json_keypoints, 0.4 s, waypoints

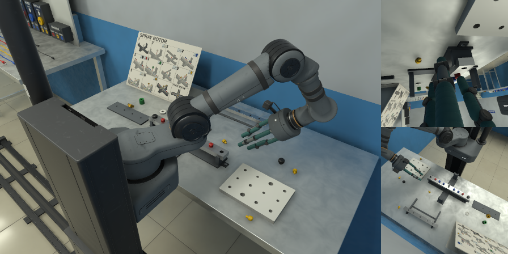R 467 -126 95, -18 69 -70, -68 -60 -42, 44. Base. Camera -276 -479 777, 61 51 -61, 64 -77 -1
{"arm": {"points": [488.5, -208.5, 179.1, 488.9, -106.7, 108.0, 445.5, -144.9, 81.5]}, "base": [0.0, 0.0, 0.000]}

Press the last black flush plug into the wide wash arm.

{"arm": {"points": [511.7, -228.5, 186.5, 527.0, -162.5, 82.5, 469.5, -187.7, 77.2]}, "base": [0.0, -0.1, 0.000]}
